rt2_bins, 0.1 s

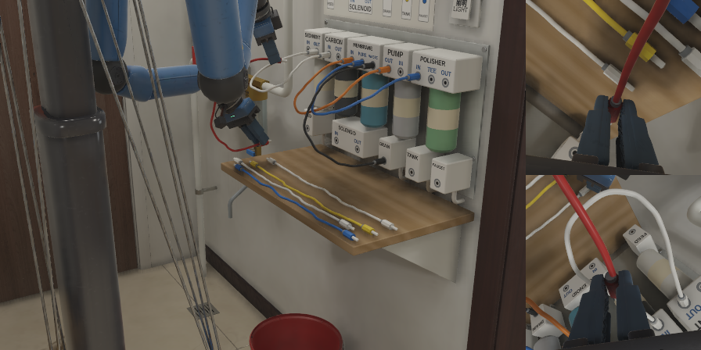R 436 151 313, 46 22 -86, 33 86 40, 13. L 447 244 69, 55 -18 -81, -28 88 -39, 13. Base. Camera -398 -1253 590, 46 82 -34, 87 -50 -2

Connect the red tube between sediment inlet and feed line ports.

0 140 143 129 128 123 139 254 138 129 131 126 127 117 254 128 128 128
